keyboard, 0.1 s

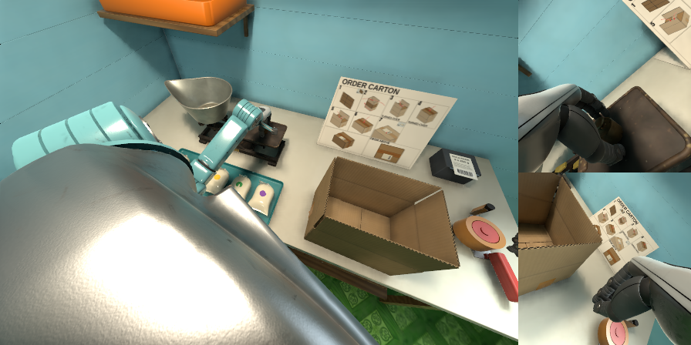R 562 401 71, 0 100 0, -4 0 100, 0, tips 14 39 124, 22 48 125, 4 50 125. L 22 494 556, 7 98 20, -29 21 -93, 51, tips 16 -14 124, 21 -80 125, 4 -79 125. Base. Head 49 56. Camera 641, 0 83 56, 100 0 0

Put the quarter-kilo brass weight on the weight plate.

L> r17 s1 z41 thumb 0 8 -2 index 0 -5 0 middle 0 -5 0
